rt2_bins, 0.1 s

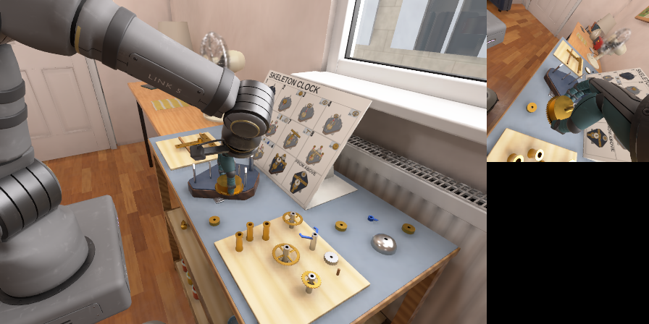R 406 -34 126, 0 0 -100, 25 97 -1, 44, tips 13 11 105, 20 67 105, 6 68 105. Base. Camera 220 -437 428, 42 76 -50, 88 -48 1

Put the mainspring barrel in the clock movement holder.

0 130 146 132 128 128 131 163 128 128 128 128 128 128 128 128 128 128 128 128
